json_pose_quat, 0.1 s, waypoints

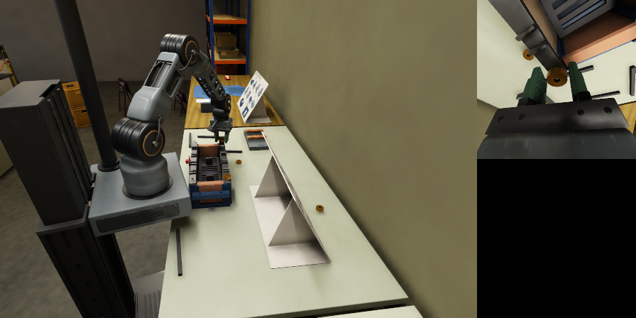R 410 322 140, 0 0 -100, -85 53 0, 37. Base. Camera 97 -736 682, 30 80 -51, 94 -35 2
{"arm": {"position": [0.410, 0.322, 0.140], "rotation": [0.002, -0.485, 0.875, 0.000], "gripper": 0.037}, "base": [0.000, 0.000, 0.000]}

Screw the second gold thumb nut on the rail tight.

{"arm": {"rotation": [0.002, -0.666, 0.746, 0.001]}}
